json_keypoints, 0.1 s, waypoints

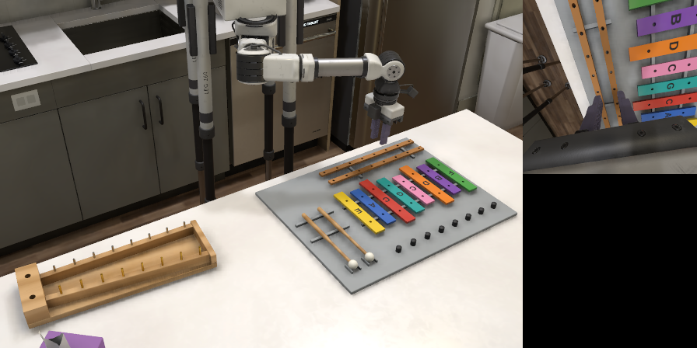R 668 253 115, -1 -2 -100, 95 31 -1, 28. Base. Camera 1988 -445 1041, -78 21 -59, 26 97 0
{"arm": {"points": [668.8, 254.9, 234.8, 645.4, 245.2, 115.1, 690.7, 259.8, 114.5]}, "base": [0.0, 0.0, 0.000]}

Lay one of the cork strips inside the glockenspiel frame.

{"arm": {"points": [675.0, 258.4, 212.8, 651.3, 249.5, 93.1, 697.0, 262.6, 92.5]}}
